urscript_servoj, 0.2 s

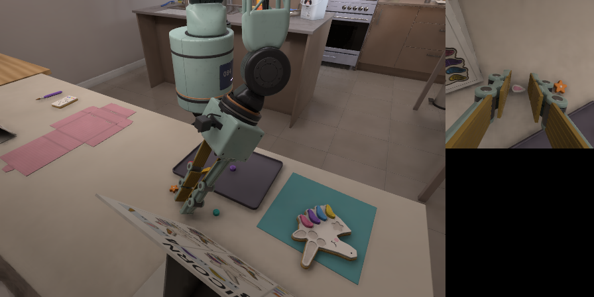R joints 47 53 112 100 -32 -28, 412 -676 35, -30 -45 -84, -84 55 1, 31. Torso joints 223. Camera 677 -951 486, -40 67 -62, 86 51 0
servoj([0.8243, 0.9326, 1.9511, 1.7388, -0.5667, -0.4912])
rq_move(210)
set_torso([0.223])

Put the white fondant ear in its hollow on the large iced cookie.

servoj([0.8243, 0.9347, 1.9525, 1.7299, -0.5643, -0.4827])
